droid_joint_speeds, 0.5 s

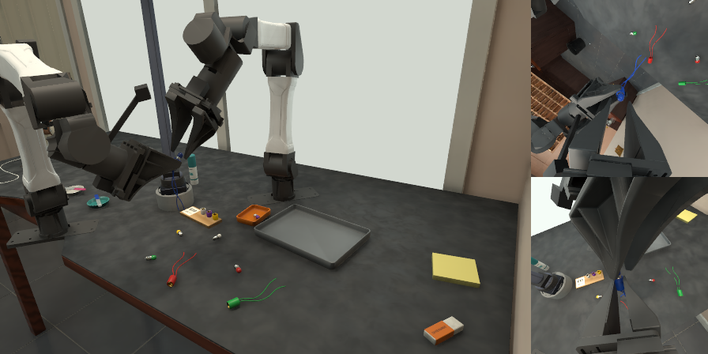R joints 31 9 96 62 38 103, 284 20 220, -29 74 -60, 92 39 4, 13. L joints 39 -10 96 52 73 19, 282 37 241, 31 -63 -71, 53 74 -42, 27. Camera 947 42 444, -90 21 -38, 25 97 -5

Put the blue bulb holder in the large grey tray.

[0.00, 0.00, 0.00, 0.00, 0.00, 0.00, 0.96, -0.24, -0.14, 0.32, -0.06, -0.18, 1.73, 0.64]
